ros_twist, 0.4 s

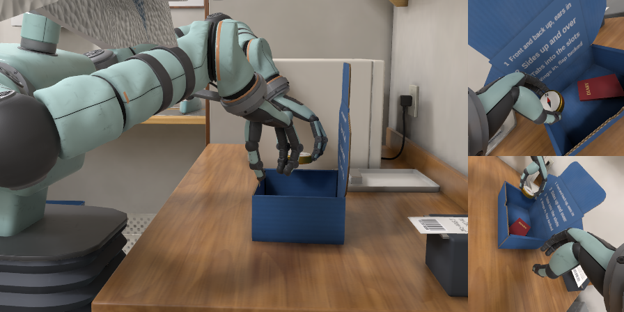R 500 -179 132, 6 6 -100, 71 70 8, 29, tips 13 18 104, 18 60 105, 4 60 105. L 535 73 113, -2 -17 -99, -100 8 1, 43, tips 13 -11 104, 18 -67 105, 3 -68 105. Base. Camera 546 -1027 298, -12 98 -17, 99 12 0

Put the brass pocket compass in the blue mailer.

right_twist: {linear: {x: 0.000, y: -0.001, z: 0.000}, angular: {x: 0.00, y: 0.00, z: 0.00}}
right_gripper: {position: 0.029}
right_thumb: {thumb_x: 0.000, thumb_y: 0.000, thumb_z: 0.000}
right_index: {index_x: 0.000, index_y: 0.000, index_z: 0.000}
right_middle: {middle_x: 0.000, middle_y: 0.000, middle_z: 0.000}
left_twist: {linear: {x: 0.002, y: -0.036, z: -0.006}, angular: {x: -0.01, y: 0.00, z: -0.02}}
left_gripper: {position: 0.029}
left_thumb: {thumb_x: 0.000, thumb_y: 0.000, thumb_z: 0.000}
left_index: {index_x: 0.000, index_y: 0.000, index_z: 0.000}
left_middle: {middle_x: 0.000, middle_y: 0.000, middle_z: 0.000}
cmd_vel: {linear: {x: 0.000, y: 0.000}, angular: {z: 0.000}}
